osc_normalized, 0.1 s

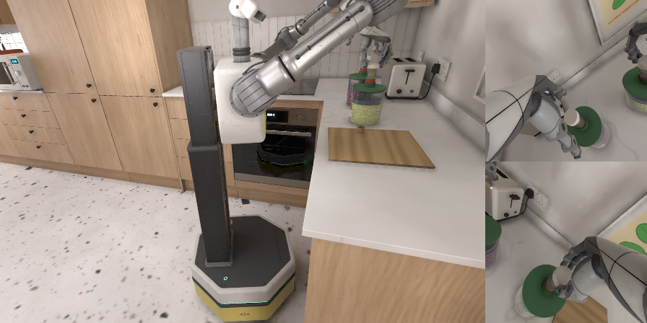R 578 83 1142, 2 0 -100, 98 -21 2, 39, tips 14 22 134, 27 77 136, 8 78 136, -11 47 60. L 623 320 1204, 0 0 -100, -94 34 0, 104, tips 9 10 133, 25 -112 135, 6 -113 135, -11 -113 131. Base. Camera 52 -993 1311, -2 88 -47, 100 -1 -6

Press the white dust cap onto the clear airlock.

[0.000, 0.000, 0.000, 0.000, 0.000, 0.000, 0.24, 0.000, 0.000, 0.000, 0.000, 0.000, 0.000, 0.000, 0.000, 0.000, 0.000, 0.000, 0.000, 0.000, 0.000, 0.000, 0.000, 0.000, 0.000, -1.00, 0.000, 0.000, 0.000, 0.000, 0.000, 0.000, 0.000, 0.000, 0.000, 0.000, 0.000, 0.000, 0.000, 0.000, 0.000]
